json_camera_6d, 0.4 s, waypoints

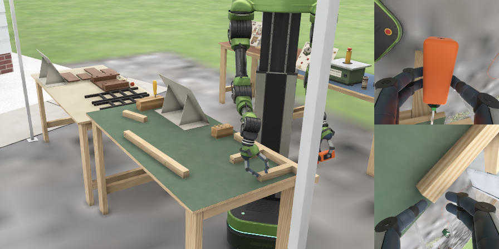R 356 229 1982, 49 87 5, 86 -47 -19, 30, tips 0 -24 145, 12 23 146, -12 23 147. L 738 164 2219, 1 100 9, 52 7 -85, 35, tips 0 27 145, 12 -26 146, -12 -26 146. Base. Camera 1815, 0 -92 -38
{"right": {"position": [0.356, 0.229, 1.982], "rotation": [0.145, -0.141, 0.979, 0.860, -0.472, -0.195], "gripper": 0.030, "thumb": [0.000, -0.024, 0.145], "index": [0.012, 0.023, 0.146], "middle": [-0.012, 0.023, 0.147]}, "left": {"position": [0.738, 0.164, 2.219], "rotation": [0.856, -0.053, 0.514, 0.517, 0.072, -0.853], "gripper": 0.035, "thumb": [0.000, 0.027, 0.145], "index": [0.012, -0.026, 0.146], "middle": [-0.012, -0.026, 0.146]}, "base": [0.000, 0.000, 0.000]}

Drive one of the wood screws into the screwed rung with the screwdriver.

{"right": {"position": [0.357, 0.234, 1.985], "rotation": [0.161, -0.144, 0.976, 0.858, -0.469, -0.210], "gripper": 0.031, "thumb": [0.000, -0.025, 0.145], "index": [0.012, 0.023, 0.147], "middle": [-0.012, 0.024, 0.146]}, "left": {"position": [0.735, 0.164, 2.219], "rotation": [0.854, -0.047, 0.518, 0.520, 0.071, -0.851], "gripper": 0.020, "thumb": [0.000, -0.009, 0.128], "index": [0.012, 0.003, 0.136], "middle": [-0.012, 0.003, 0.134]}, "base": [0.000, 0.000, 0.000]}
